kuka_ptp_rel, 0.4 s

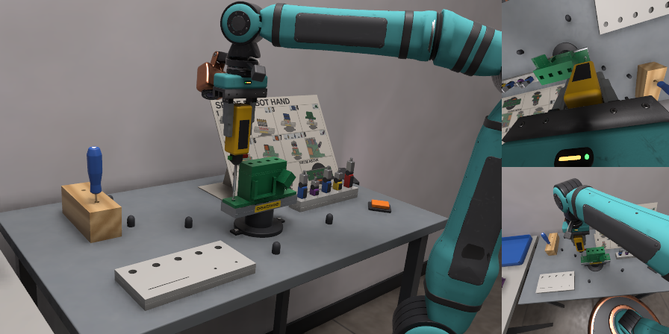R joints -42 -13 103 0 90 38, 403 308 248, -1 0 -100, -7 100 0, 42. Camera -465 864 474, 79 -54 -29, -55 -83 7

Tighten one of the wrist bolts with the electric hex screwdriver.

PTP_REL {A1 -0.04, A2 0.18, A3 -3.49, A4 -0.02, A5 3.28, A6 0.04}
GRIP(31.7)
